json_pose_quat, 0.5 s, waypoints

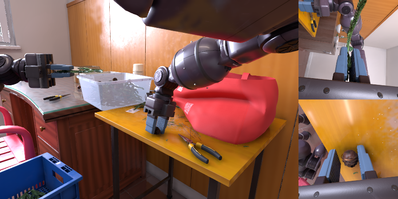R 616 -347 18, -15 20 -97, 59 -77 -25, 34. L 573 -86 210, 7 -100 0, 0 0 100, 8. Camera 38 -335 266, 97 2 -24, 2 -100 2
{"right": {"position": [0.616, -0.347, 0.018], "rotation": [0.118, -0.939, -0.321, 0.038], "gripper": 0.034}, "left": {"position": [0.573, -0.086, 0.210], "rotation": [0.706, 0.707, 0.026, 0.024], "gripper": 0.008}}

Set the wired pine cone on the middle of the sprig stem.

{"right": {"position": [0.617, -0.346, 0.017], "rotation": [0.040, -0.945, -0.324, 0.007], "gripper": 0.035}, "left": {"gripper": 0.007}}
